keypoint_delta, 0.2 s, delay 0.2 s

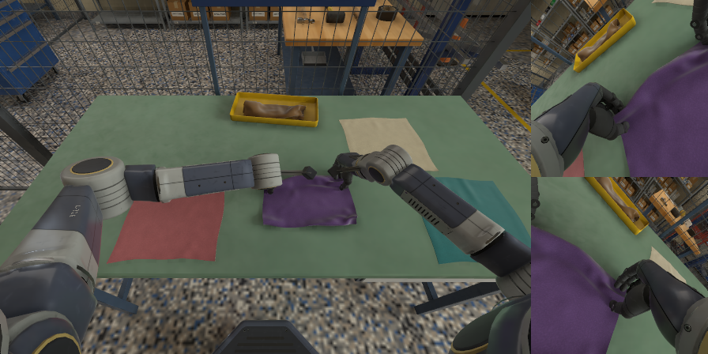R 230 585 440, 0 100 2, -13 -2 99, 26, tips 14 24 125, 21 64 125, 4 65 125, -13 65 122, -28 69 109. L 15 585 422, 0 100 0, -1 0 -100, 20, tips 15 -28 125, 21 -60 126, 4 -64 126, -13 -65 122, -28 -66 109. Base. Head 0 52. Camera 1451, 0 79 61, 100 0 0

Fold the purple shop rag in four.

R500503499499500518503500486t501509500i500492500m500492500r500492500l500492500 L500500500501500517500500484t500492500i500510499m500510500r500508500l500508500 B500500500
